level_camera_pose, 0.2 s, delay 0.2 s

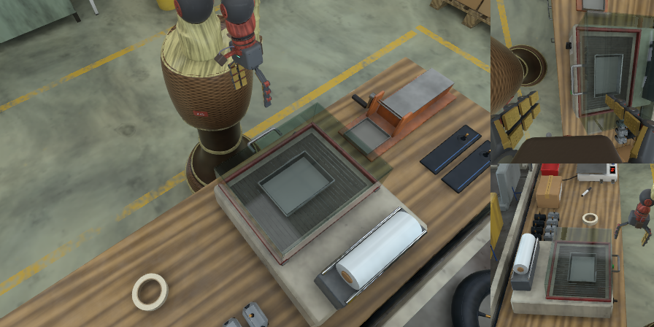R 0 737 681, 13 98 -18, 57 -22 -79, 132. Camera 1084, -3 86 51, 100 4 0
R500684420513598482557478421132

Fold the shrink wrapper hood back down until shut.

done
